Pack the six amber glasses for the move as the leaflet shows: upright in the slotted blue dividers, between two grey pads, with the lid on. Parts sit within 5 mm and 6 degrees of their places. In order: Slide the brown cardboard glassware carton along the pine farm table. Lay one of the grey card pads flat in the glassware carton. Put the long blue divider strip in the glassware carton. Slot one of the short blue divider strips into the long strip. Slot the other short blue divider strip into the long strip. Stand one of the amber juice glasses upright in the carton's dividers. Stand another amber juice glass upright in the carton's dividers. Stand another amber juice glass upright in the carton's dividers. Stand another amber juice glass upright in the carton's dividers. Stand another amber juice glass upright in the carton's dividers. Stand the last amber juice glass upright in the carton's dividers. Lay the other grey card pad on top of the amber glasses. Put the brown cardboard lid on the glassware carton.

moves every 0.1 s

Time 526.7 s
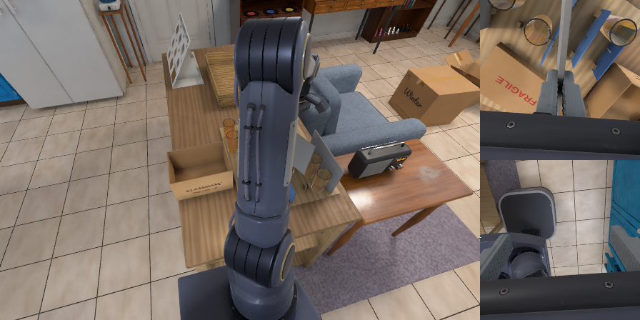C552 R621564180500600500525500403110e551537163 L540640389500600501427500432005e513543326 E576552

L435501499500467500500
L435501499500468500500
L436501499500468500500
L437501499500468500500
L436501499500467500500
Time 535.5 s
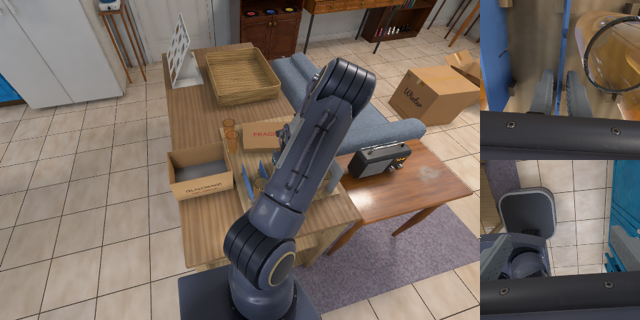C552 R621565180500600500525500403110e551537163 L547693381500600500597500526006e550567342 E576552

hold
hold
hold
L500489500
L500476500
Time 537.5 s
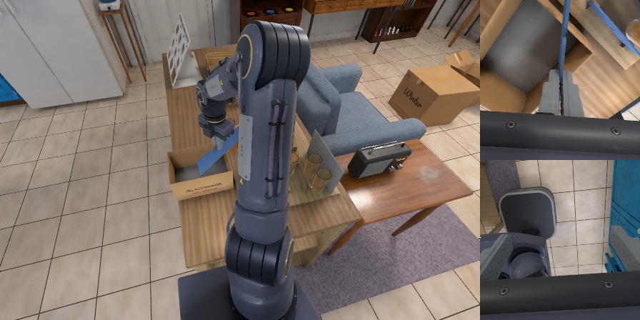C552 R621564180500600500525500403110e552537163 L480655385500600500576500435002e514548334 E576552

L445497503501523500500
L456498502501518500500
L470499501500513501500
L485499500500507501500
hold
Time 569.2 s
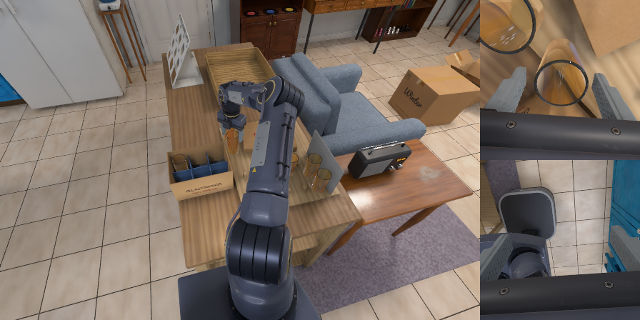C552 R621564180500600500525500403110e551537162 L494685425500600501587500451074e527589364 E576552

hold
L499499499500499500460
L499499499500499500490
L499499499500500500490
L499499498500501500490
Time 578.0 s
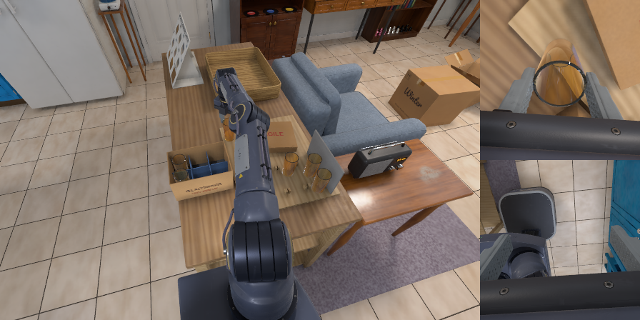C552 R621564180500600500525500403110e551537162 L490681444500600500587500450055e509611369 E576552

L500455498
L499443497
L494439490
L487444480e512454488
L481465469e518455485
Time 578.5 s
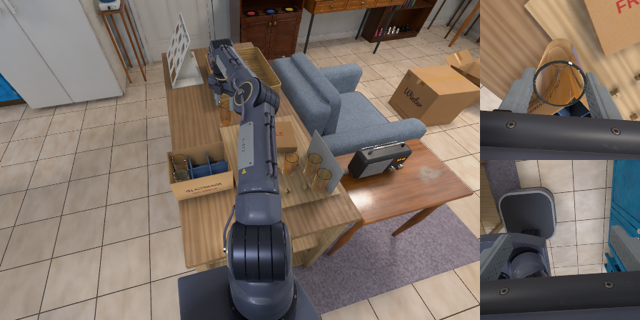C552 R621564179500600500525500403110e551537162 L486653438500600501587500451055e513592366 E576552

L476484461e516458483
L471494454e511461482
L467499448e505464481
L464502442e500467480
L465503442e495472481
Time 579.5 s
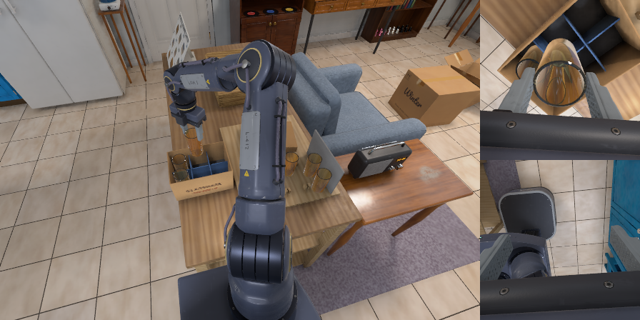C552 R621564180500600500525500403110e552537163 L460653396500600500587500451055e515562350 E576552

L500499500
hold
hold
L499511500
L499526501
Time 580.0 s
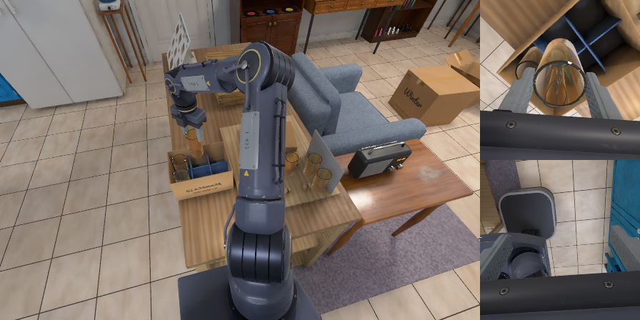C552 R621564180500600500525500403110e552537163 L460657397500600500587500451055e515563351 E576552

L500540501
L500546500
L500546499e497526517
L500542499e497526516
L500532499e496519511
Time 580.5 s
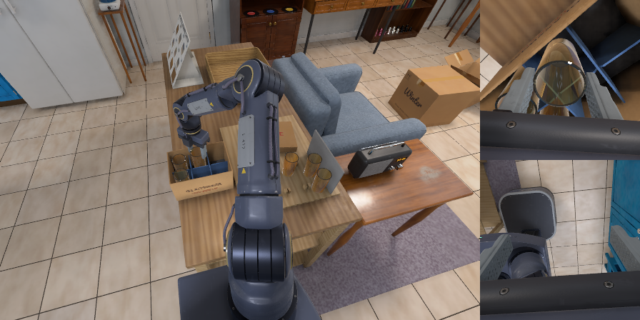C552 R621564180500600500525500403110e552537162 L460682397500600500587500451055e513577360 E576552

L499519499501500500510e497512506
L499508499501500499507
L500501498
L500500498500500500500
L500499499
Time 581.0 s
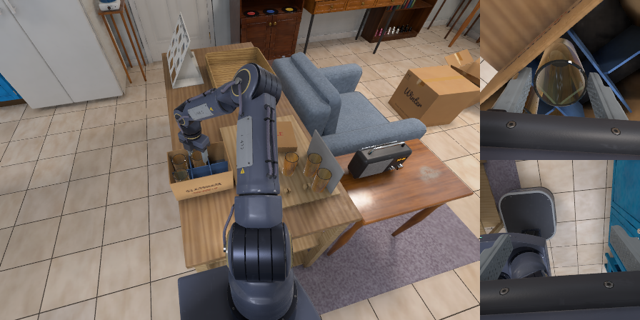C552 R621564180500600500525500403110e552537163 L460685397500600500587500451062e512580361 E576552

hold
hold
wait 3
L500488499
L501475499
L506463498
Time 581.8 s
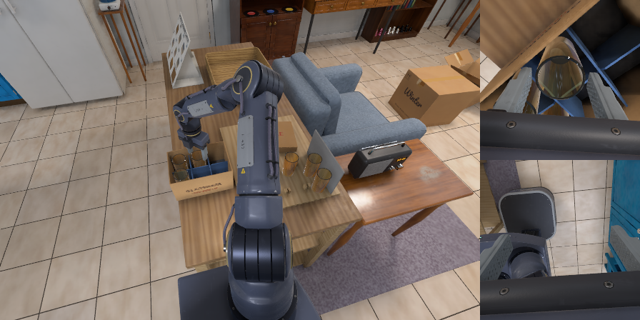C552 R621564180500600500525500403110e552537162 L461680397500600500587500451062e513576359 E576552

L515460498500500500503
L535474498
L555491497499500500504e532482484
L564501497e536487485
L564503497500500500506e533489484
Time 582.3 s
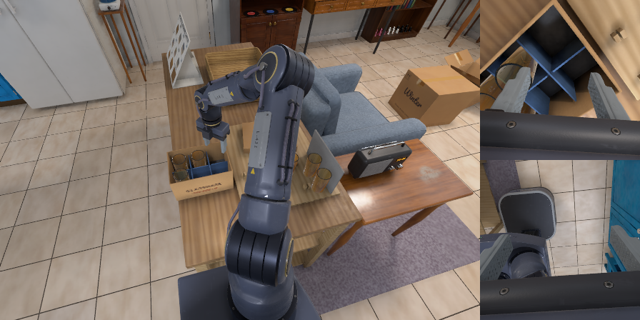C552 R621564180500600500525500403110e551537163 L483669396500600500587500451066e526564350 E576552

L563502497500500500500
L563502497
L564503498
L563503497500500500504
L564503497e532502485
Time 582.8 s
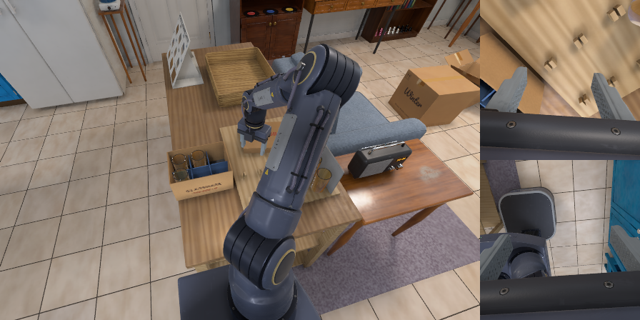C552 R621564180500600500525500403110e551537163 L519671396500600500587501451072e542561341 E576552

L563502497e532506486
L562502498e530507487
L558502497e527509488
L545502498e520508490
L530501498500500499503e513506494
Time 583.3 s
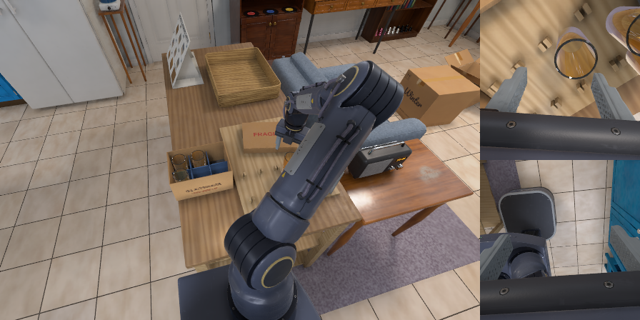C552 R621564180500600500525500403110e551537163 L550673395499600500587501451072e558565334 E576552

L515500499
hold
hold
hold
hold
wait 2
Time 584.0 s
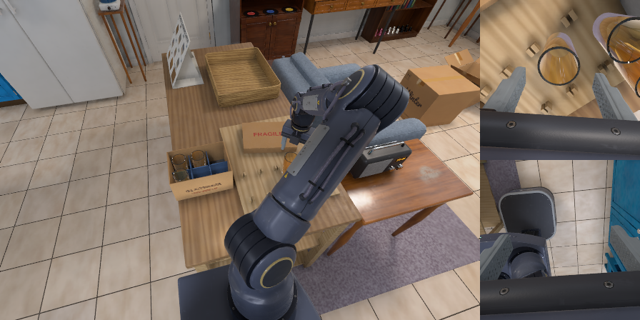C552 R621564180500600500525500403110e551537163 L554673395500600500587500451075e559566334 E576552

hold
hold
L499499500
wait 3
L498511499
L498523499
L498526499
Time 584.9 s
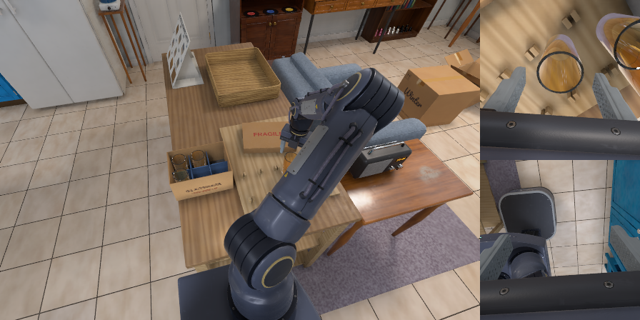C552 R621564180500600500525500403110e551537163 L554680395500600500587500451075e560568336 E576552

L499523499
L499513499
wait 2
L499499499500500500460
L499499500500500500460
L499499500500500500460
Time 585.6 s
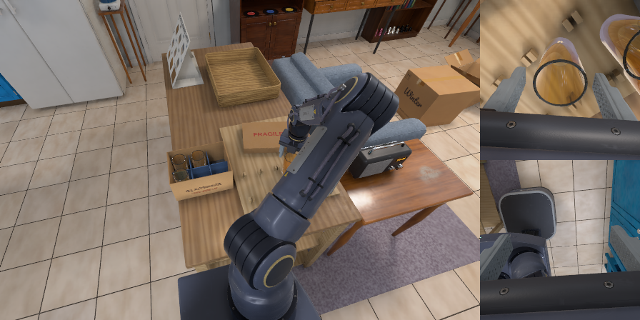C552 R621564180500600500525500403110e551537163 L554685395500600500587500451075e561572339 E576552

hold
hold
L499499499500500500460
L499499499500500500490
L499499499500500500490
L499499499500500500490
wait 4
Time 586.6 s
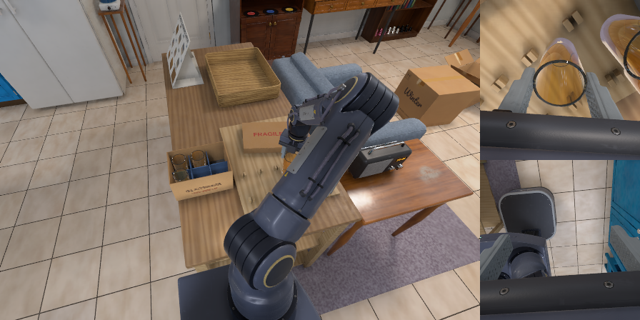C552 R621564180500600500525500403110e551537163 L554685395500600500587500451055e561572338 E576552

L500489500
L501476500500501500500
L501459500e496479483
L499448499e493474479
L494442498
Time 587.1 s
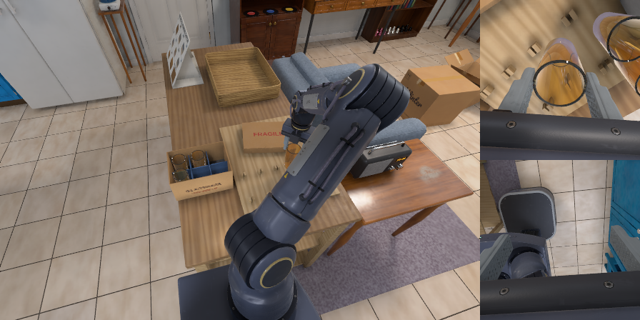C552 R621564180500600500525500403110e551537162 L554669395500600500587500450055e558563332 E576552

L485445496
L467459494
L450477491e473479493
L440489490e472483498
L439498489e472488502
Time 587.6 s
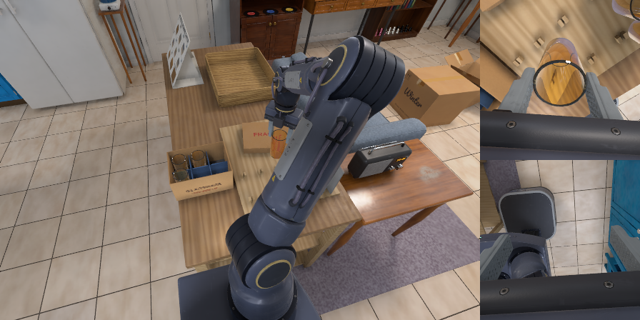C552 R621564180500600500525500403110e551537163 L534651391500600500587500450055e544550326 E576552

L436501489e471491505
L436501489e472494506
L436501489e474496507
L438502489e476499509
L438501489e478502511
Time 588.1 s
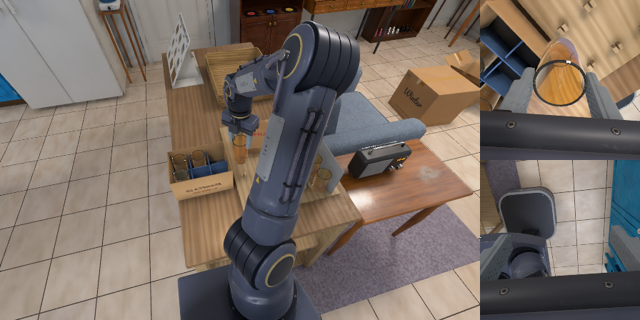C552 R621564180500600500525500403110e551537163 L500652385500600500587500450055e529547330 E576552

L437501489e480505514
L438501489e481508517
L443501490e483510518
L455500492e486510515
L469500494e490508510
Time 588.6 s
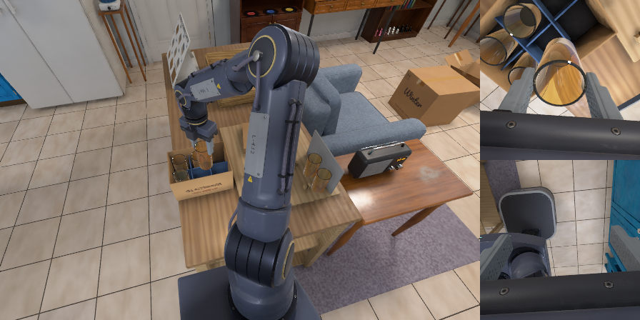C552 R621564180500600500525500403110e552537163 L469653380500600500587499450055e519551338 E576552

L484499497e495504505
Le499501501
hold
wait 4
L500499499
hold
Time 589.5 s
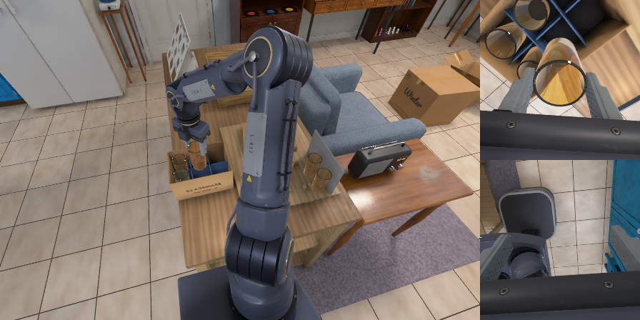C552 R621564180500600500525500403110e552537163 L465653379500600500587500450055e518552340 E576552

hold
L499512498
L499526497501499500500
L499539498
L499546500
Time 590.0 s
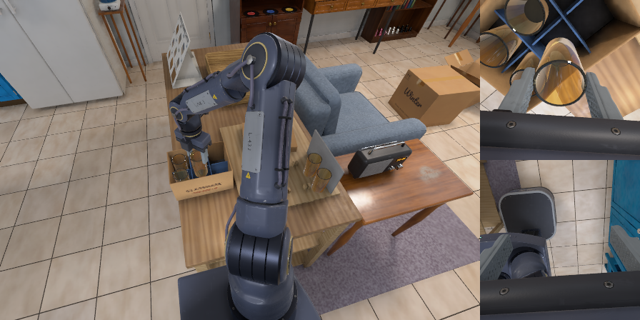C552 R621564180500600500525500403110e552537163 L465667379500600500587500451055e517557345 E576552

L499548499e496529527
L499543499e496528523
L500532499
L500519499500500500510
L500509499500500500507
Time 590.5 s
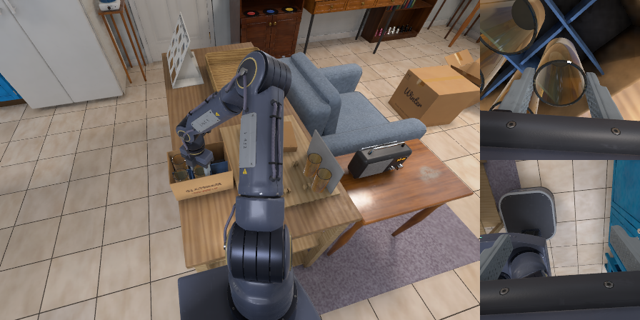C552 R621564180500600500525500403110e552537163 L465685379500600500587500451055e515570356 E576552

hold
hold
hold
hold
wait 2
L500487499
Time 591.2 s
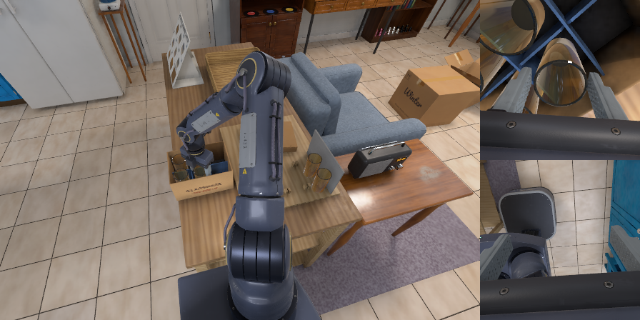C552 R621564180500600500525500403110e552537163 L465685379500600500587500451062e515570356 E576552

L501473499
L507463500500501499500
L517460501500502499503
L537474503500504500500e522477477
L557492506500505500500
